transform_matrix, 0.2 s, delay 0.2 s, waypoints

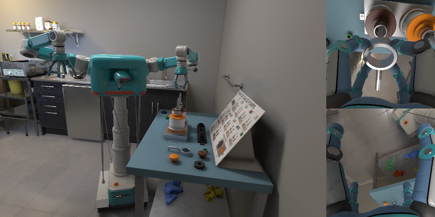R 329 -332 339, 0 0 -100, 0 100 0, 126, tips 0 -73 123, 72 0 123, 0 72 123, -72 0 123. L 437 381 283, 0 1 -100, 88 48 1, 46, tips 0 29 122, 30 0 123, 0 -30 123, -30 0 123. Base. Camera 1582 10 500, -93 21 -29, 21 98 4
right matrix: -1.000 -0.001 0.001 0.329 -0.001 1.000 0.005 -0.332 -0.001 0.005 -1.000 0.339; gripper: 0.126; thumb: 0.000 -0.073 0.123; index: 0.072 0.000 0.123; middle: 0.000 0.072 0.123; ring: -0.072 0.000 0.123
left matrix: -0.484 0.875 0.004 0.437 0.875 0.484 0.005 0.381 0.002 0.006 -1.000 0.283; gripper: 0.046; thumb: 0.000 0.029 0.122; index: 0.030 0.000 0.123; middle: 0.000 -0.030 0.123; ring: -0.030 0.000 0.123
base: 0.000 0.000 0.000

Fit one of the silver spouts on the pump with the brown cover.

right matrix: -1.000 0.000 -0.001 0.328 0.000 1.000 0.000 -0.332 0.001 0.000 -1.000 0.339
left matrix: -0.484 0.875 0.004 0.436 0.875 0.484 0.005 0.381 0.002 0.006 -1.000 0.273; gripper: 0.032; thumb: 0.000 0.014 0.117; index: 0.006 0.000 0.112; middle: 0.000 -0.006 0.112; ring: -0.006 0.000 0.112
base: -0.001 0.000 0.000
